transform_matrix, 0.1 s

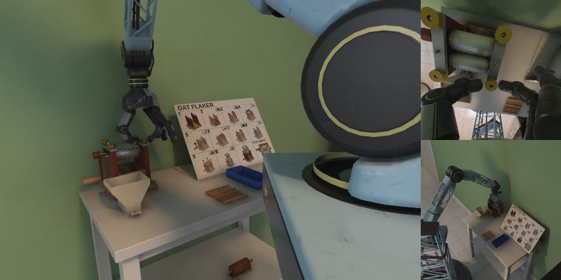R 516 -557 962, 0 0 -100, -67 -74 0, 30, tips 0 -28 157, 30 98 175, 0 25 160, -30 97 174. Base. Camera 216 295 1155, 9 -97 -22, -100 -9 -4
matrix: 0.741 -0.672 0.003 0.516 -0.672 -0.741 -0.001 -0.557 0.003 -0.002 -1.000 0.962; gripper: 0.030; thumb: 0.000 -0.028 0.157; index: 0.030 0.098 0.175; middle: 0.000 0.025 0.160; ring: -0.030 0.097 0.174
base: 0.000 0.000 0.000

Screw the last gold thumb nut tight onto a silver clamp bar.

matrix: 0.947 -0.321 0.003 0.517 -0.321 -0.947 0.001 -0.557 0.003 -0.002 -1.000 0.963; gripper: 0.029; index: 0.030 0.117 0.163; ring: -0.030 0.118 0.162
